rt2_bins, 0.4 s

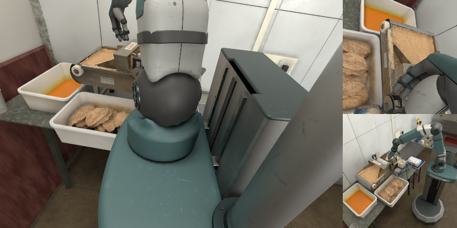R 220 -442 1254, -29 19 -94, 56 -76 -33, 30, tips 15 24 124, 21 69 125, 4 69 125. Base. Camera 77 280 1465, -8 -79 -60, -99 1 12

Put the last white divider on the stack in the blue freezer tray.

0 128 128 128 128 128 128 177 128 128 128 128 128 128 128 128 128 28 128 127
